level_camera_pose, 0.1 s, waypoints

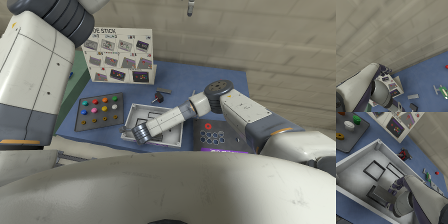R -91 671 220, 3 98 -18, 16 18 97, 25, tips 15 27 124, 24 67 126, 6 67 125, -10 42 56, -22 41 51. L 65 188 509, 0 100 0, 5 0 -100, 96, tips 15 12 123, 21 -106 124, 4 -106 125, -13 -107 122, -28 -104 102. Base. Head -3 62. Camera 730, 0 88 47, 100 0 0
R477668305503598482516518597025t500500500i500500500m500500500r500500500l500500500 L516547377500600500505500400096t500500500i500500500m500500500r500500500l500500500 B500500500 E500500

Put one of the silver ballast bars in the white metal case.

R477672305505598482516517597010t502523493i499488497m499489496 E499500
